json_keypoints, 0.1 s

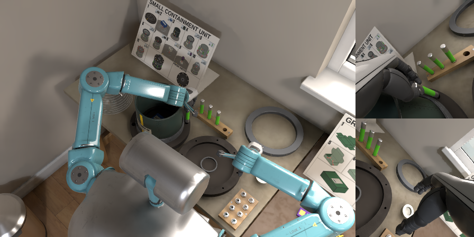R 496 -143 901, -1 1 -100, 100 -9 -1, 90, tips 15 -6 124, 21 99 125, 4 99 125. L 620 169 876, 1 6 -100, -100 -3 -1, 7, tips 16 -34 124, 21 -55 125, 4 -57 126. Base. Camera -160 -231 2050, 50 29 -82, 50 -86 0
{"right": {"points": [496.8, -143.4, 1021.1, 441.5, -137.6, 901.4, 550.8, -147.5, 900.8], "thumb": [15.0, -5.6, 124.5], "index": [21.0, 98.9, 125.2], "middle": [4.2, 99.3, 125.4]}, "left": {"points": [618.8, 162.4, 995.9, 606.8, 168.7, 875.9, 633.7, 169.5, 876.3], "thumb": [16.0, -34.4, 124.2], "index": [20.8, -55.5, 124.9], "middle": [3.7, -57.0, 125.7]}, "base": [0.0, 0.0, 0.000]}

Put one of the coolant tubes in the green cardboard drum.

{"right": {"points": [497.0, -143.4, 1021.1, 442.0, -137.6, 901.4, 551.1, -147.5, 900.9], "thumb": [15.4, -5.1, 124.1], "index": [21.0, 99.0, 125.1], "middle": [4.2, 99.1, 125.4]}, "left": {"points": [617.7, 163.8, 990.9, 609.3, 170.6, 870.9, 629.3, 171.2, 871.2], "thumb": [15.9, -43.4, 121.4], "index": [20.4, -51.0, 123.2], "middle": [4.3, -51.5, 122.6]}}
